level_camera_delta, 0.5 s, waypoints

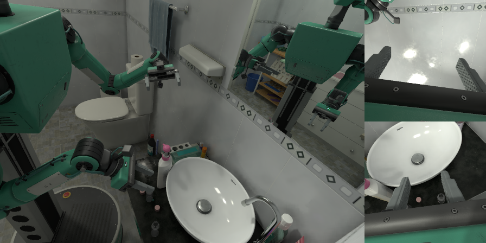R -38 539 388, 79 61 12, 14 1 -99, 52. L -30 347 693, 17 7 -98, 97 -21 15, 110. Base. Camera 852, 8 60 80, 99 -13 0

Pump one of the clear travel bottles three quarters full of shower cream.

R500500500500500500500 L499500500500500500500 B508499454
